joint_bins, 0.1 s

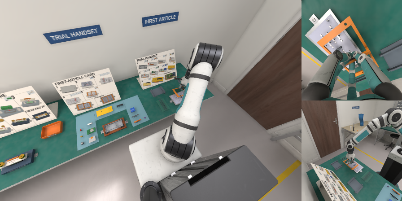R joints 44 42 93 2 46 43, 477 -396 72, 0 4 -100, 1 -100 -4, 17, tips 0 -9 145, 10 -3 150, 10 17 147, -10 17 147, -11 -4 147. Torso joints 681. Base. Camera 8 154 817, 52 -24 -82, -41 -91 0

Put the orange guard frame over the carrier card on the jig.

128 123 139 129 123 127 3 128 128 128 128 128 128 128 128 128 128 128 128 128 128 128 128 128 128 128
